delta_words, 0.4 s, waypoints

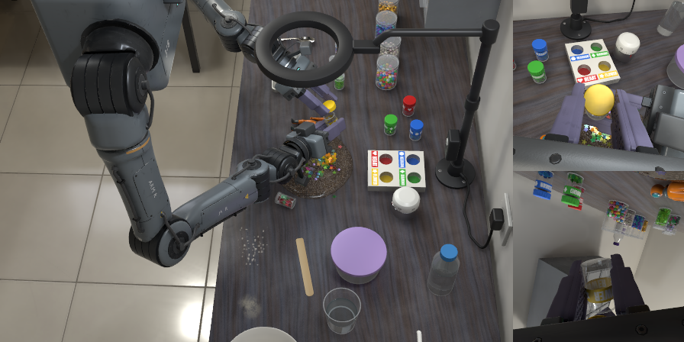R 80 1379 1111, 66 23 72, -73 43 54, 28. L 61 1317 1122, 71 57 -41, -49 0 -87, 31. Base. Camera 1498, -6 81 58, 100 8 0

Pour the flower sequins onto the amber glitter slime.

R up 2 away 4 tipaway 10 cw 3 tipleft 11 close 28 L left 3 down 5 near 2 tipnear 1 tipright 3 close 30
